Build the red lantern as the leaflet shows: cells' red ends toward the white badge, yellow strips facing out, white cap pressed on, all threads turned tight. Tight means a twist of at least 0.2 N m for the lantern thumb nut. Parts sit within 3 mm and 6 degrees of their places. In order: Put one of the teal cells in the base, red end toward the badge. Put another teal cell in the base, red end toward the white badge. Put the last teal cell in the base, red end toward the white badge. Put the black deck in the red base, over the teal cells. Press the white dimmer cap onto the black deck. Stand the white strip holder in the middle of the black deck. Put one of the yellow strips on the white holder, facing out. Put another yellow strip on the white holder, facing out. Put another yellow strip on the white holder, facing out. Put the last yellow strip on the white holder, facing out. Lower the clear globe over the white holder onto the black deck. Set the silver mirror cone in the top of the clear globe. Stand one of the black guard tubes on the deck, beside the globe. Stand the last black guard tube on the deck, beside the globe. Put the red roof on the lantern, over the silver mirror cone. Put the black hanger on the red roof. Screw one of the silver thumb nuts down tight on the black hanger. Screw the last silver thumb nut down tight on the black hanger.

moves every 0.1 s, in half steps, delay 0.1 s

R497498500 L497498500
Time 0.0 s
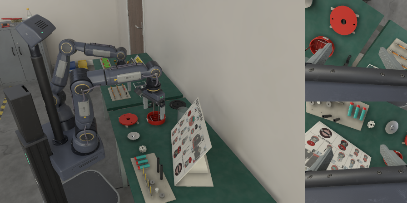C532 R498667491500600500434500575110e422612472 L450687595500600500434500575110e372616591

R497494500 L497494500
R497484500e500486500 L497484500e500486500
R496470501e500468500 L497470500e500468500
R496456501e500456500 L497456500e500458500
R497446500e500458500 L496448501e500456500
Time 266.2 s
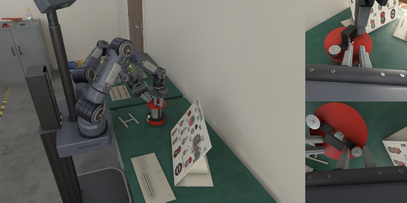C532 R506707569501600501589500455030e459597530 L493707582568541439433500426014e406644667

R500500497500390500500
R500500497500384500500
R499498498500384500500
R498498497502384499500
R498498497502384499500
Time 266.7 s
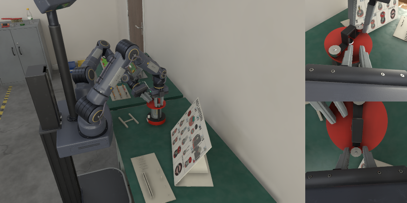C532 R506706569500600501585500553030e467598522 L493707582568541439433500426014e406644667

R500500497500386500500
R499500498500386500500
R499500498500386500500e530516470
R499498498500386500500
R499498498500386500500
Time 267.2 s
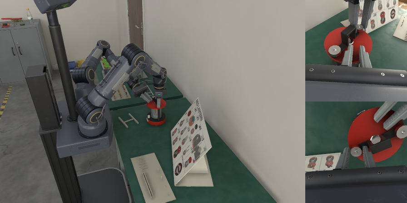C532 R506707569499600500494500600030e475601515 L493707582568541439433500426014e406644667

R499498498500386500500
R499500498502386499500
R499500498502384499500
R498500497500384500500
R499500498499384498500e526524478
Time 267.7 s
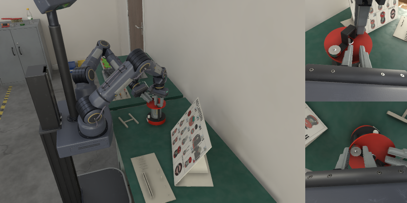C532 R506706569500600500410500544030e481605508 L493707582568541439433500426014e406644667

R499500498499382498500
R500498497500386500500
R499498498500386500500
R499500498502384499500
R499500498502394499492
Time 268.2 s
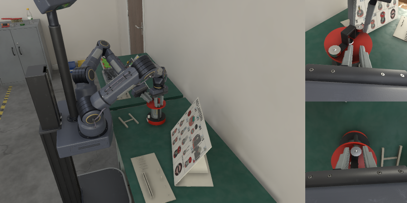C532 R506706569500600499419500441030e487610503 L493707582568541439433500426014e406644667

R499498498500434500500
R499500498500474500500
R499500498500496500500
hold
R499498498500500500492
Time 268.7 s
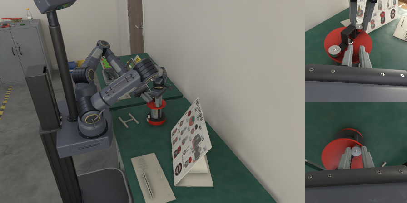C532 R506707569501600500449500414023e489613500 L493707582568541439433500426014e406644667

hold
R499498498500500500492
R499498498500508500500
R499498498500548500500
R499500498500590500500
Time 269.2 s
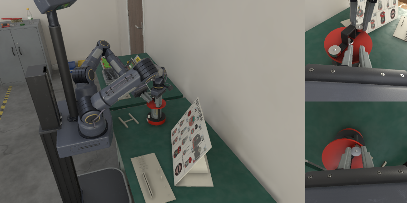C532 R506707569501600500437500422023e488612501 L493707582568541439433500426014e406644667

R499500498500608500500e487484515
R499500498500616500500
R499500498500616500500
R499500498500616500500
R499500498501614502500
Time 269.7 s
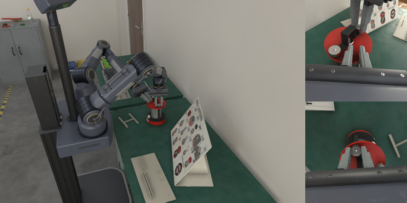C532 R506707569500600500400500503023e485608505 L493707582568541439433500426014e406644667

R498500497501614502500
R498500497500616500500
R499500498498616501500
R499500498500614503500e483490521
R497500500501614502500
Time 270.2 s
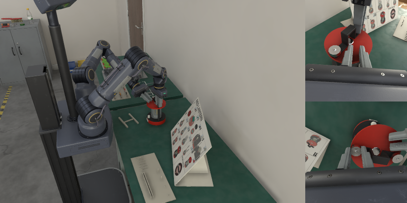C532 R507707569499600500452500588023e478603511 L493707582568541439433500426014e406644667

R497500500500608500500
R497500500500598500500
R497500500500592500500
R497500500500592500500
R497500500500592500500
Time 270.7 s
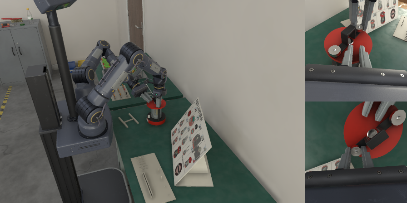C532 R506707568499600501541500591024e473600517 L493707582568541439433500426014e406644667

R499500498500588500500
R500500497500556500492
Re502500499
hold
hold
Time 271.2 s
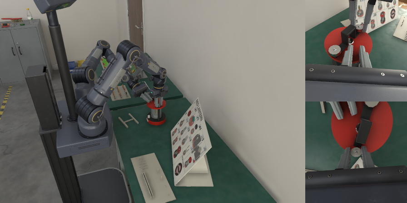C532 R506707569500600501580500560024e469598521 L493707582568541439433500426014e406644667

hold
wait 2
R500498497500500500510
R500498497500500500506
hold
hold
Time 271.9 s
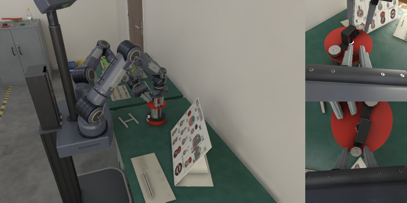C532 R506707568499600501580500560034e469598520 L493707582568541439433500426014e406644667

hold
hold
R499484498 L496494498
R499458498 L496468498
R497432480502498499530 L491436512505500504540
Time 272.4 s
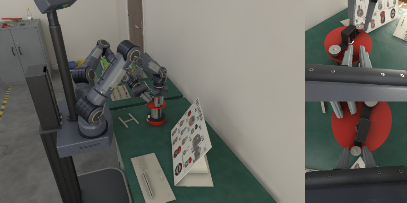C532 R507704569499600500580500560030e469598520 L493706583567542439433499426014e406643667

R495420448 L478418534510500510540
R497416417500498500500 L463412556515500516540
R498426398500496500500 L453420574519502521540e392480497
R497436391500496500500 L452428582521502521540e404480490
R499438387498496501500 L451430591523500523529e417468481
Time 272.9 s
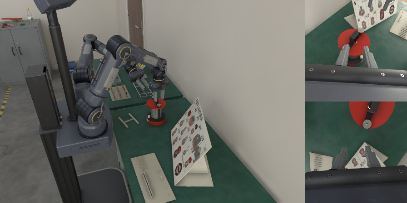C532 R506684551500600501578499562048e460587503 L485685596560557445433500426038e386632666

R497442391498496501500 L452434585520500523500e435460474
R496446397498496501500 L454438581519500521500e449462473
R497456414500496500500 L462448565516502518500
R498470438 L473464546513502513500
R499482466498498501500 L485480527508500507500
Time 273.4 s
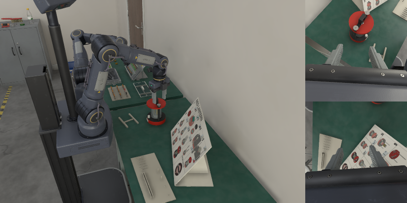C532 R506671525500600502576499565060e449581482 L473669617548576456432500426060e369623659

R499492486 L494492512
hold
hold
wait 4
L499500496
hold
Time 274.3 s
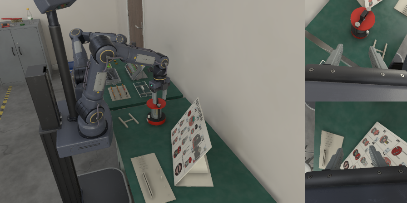C532 R506669522499600501576500566060e447581480 L472668619546578458433500426060e367621658

hold
hold
R498516527500502500492 L507518477494500492492
R498534557500504500500 L517540454485500484500e507542522
R501550587499506498500 L529564432477500477500e518564534
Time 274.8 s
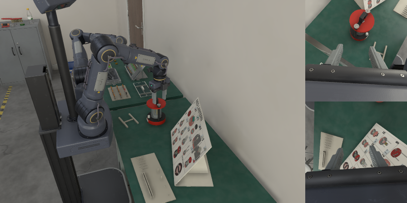C532 R506672526499600501576500565059e448581481 L473671616549575455433500426060e368622658

R502562607499508498492 L533576414472498471500e531576537
R500568618502508499500 L533578409471498469500e541580537
R499568617502508499492 L529572412474498470492e552580531
R500570611502508499500 L522556430480500477500
R502570597502508499493 L512534453486500485492
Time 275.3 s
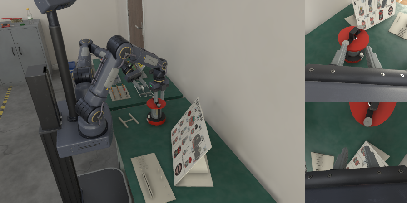C532 R506689555500600500581500559037e461587503 L482690595565548441433500426044e377641667

R500562568502506499500 L505518474
R498546537 L500506490498500497492
R499522511
L499498498500500500492
hold
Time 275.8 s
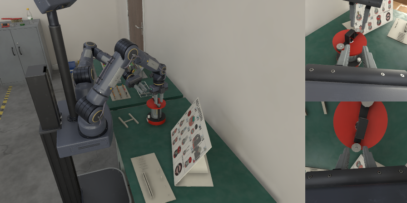C532 R506701569500600500582500557030e466596519 L483693591567542439433499426020e382647669

L498498497500500500494
hold
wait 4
R500498497
hold
hold
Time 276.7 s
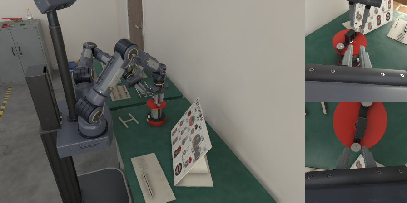C532 R507701569500600500582500557030e466596519 L483693591567542439433499426014e382647669

hold
L513512487
L525526476502500499500
L531534468
R499500496500504500500 L531534468
R498504497500518500500 L528536474
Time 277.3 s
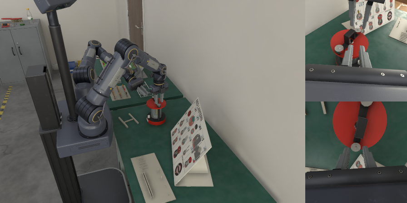C532 R507701568500600500582500557030e466596519 L488698587567542439433500426014e392644669

R496510498500534500500 L523536477
R497516500500540500500 L513528485
R499520498500536500500 L504518492
R498520497500520500500 L500514497
R498516497500508500492 L500510497
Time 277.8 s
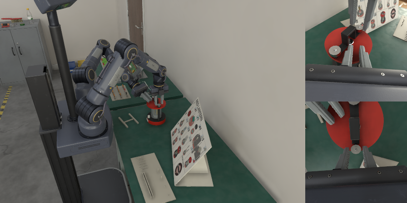C532 R506705568500600500595500531030e466597523 L493707582568542439433500426014e406643667

R500510497
R500504497 L497510500
hold
hold
R499498498500498500492
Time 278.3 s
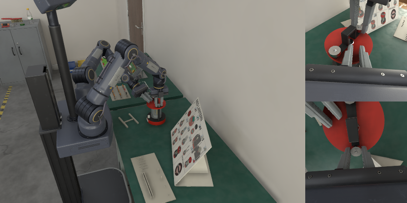C532 R506707568500600500596500529024e466598524 L494707582568541439433501426014e406644667

hold
R499498498500500500492
R499498498500502500500
R499498498500514500500
R499498498500528500500
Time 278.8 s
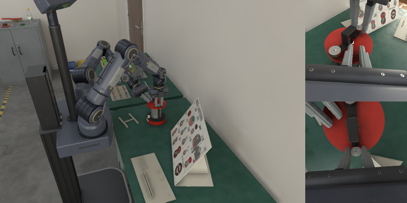C532 R506707568500600500596500529024e466598524 L494707582568540439433501426014e406645667

R499500498500536500500
R499500498500536500500
R498500497500524500500
hold
hold
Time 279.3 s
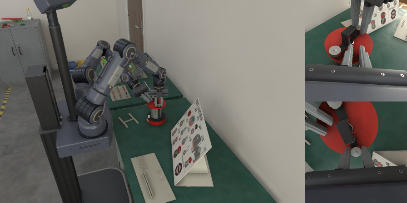C532 R506707569500600500600500504024e464598526 L494707582568540439433501426014e406645667

R499500496500518500500
R499500496500534500500
R499500498500540500500
R499500498500538500500
R499500498500524500500
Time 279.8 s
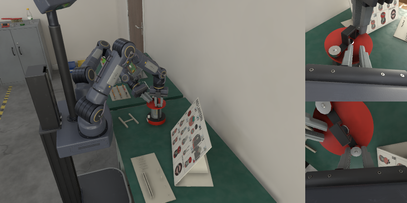C532 R506707568500600500598500481024e463598527 L493707582568540439433501426014e406645667

hold
hold
R499498498500518500500e500500500
R499498498500534500500
R499498498500526500500
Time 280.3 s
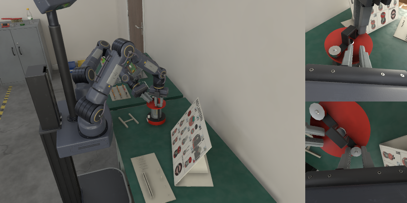C532 R506707568500600500594500466023e462598528 L494707582568540439433501426014e406645667

R499500496500512500500
hold
hold
R499500498500502500510
R499500498500502500507
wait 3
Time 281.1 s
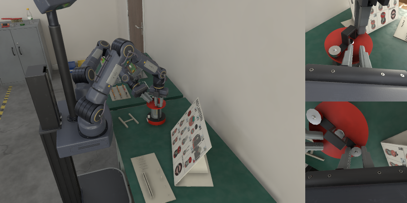C532 R506707568500600500591500459023e461598529 L494707582568540439433501426014e406645667

hold
R499482498 L496496498
R499454498 L496470498
R499430478500488500530 L492436509506500505540
R497416444500464500500 L477414533510500510540
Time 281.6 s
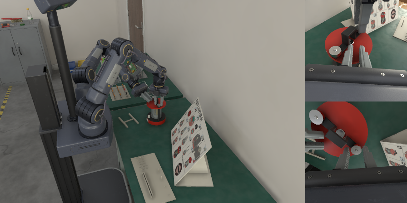C532 R506703569500600500591500459030e460596528 L493704582568542439433500426014e406642666

R497416414500444500500 L463412556515500516540e396458499
R494428401500432500500 L453422574519500521540e389474497
R497436394500424500500 L452428585520500523540e397474488
R498442393500424500500 L450432586520500523529e414472480
R498440393498424501500 L449432587523500523500e426464473
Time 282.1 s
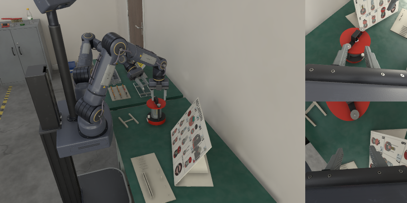C532 R506683548500600500600500508060e454584504 L484683598560559447433500425045e381629664

R496444400498428501500 L450436579520500523500e445462471
R497454414498440501500 L460448566516500518500
R497468437500456500500 L471462548511500511500
R499482466500476500500 L484480528506500508500
R499492486498490501500 L493490513
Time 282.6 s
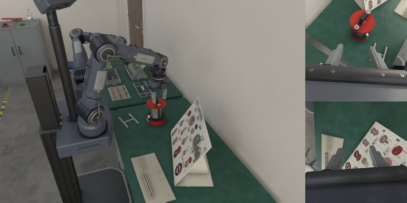C532 R506670524500600500578500562060e447580482 L472668617548577458434501425060e367620657

hold
R499500498500500500500
hold
hold
hold
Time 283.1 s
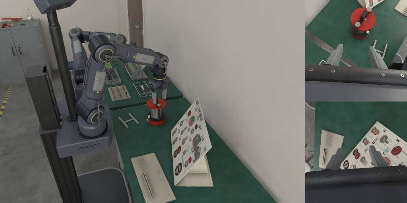C532 R506669522500600500575500566060e446580481 L472667619547578458434500425060e367619656

hold
hold
hold
hold
hold
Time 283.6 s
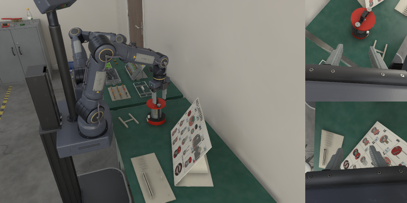C532 R506669522500600500575500566060e446580481 L472667619547578458434500425060e367619656

hold
hold
hold
hold
hold
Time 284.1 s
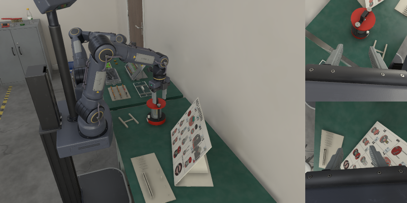C532 R506669522500600500575500566060e446580481 L472667619547578458434500425060e367619656

done
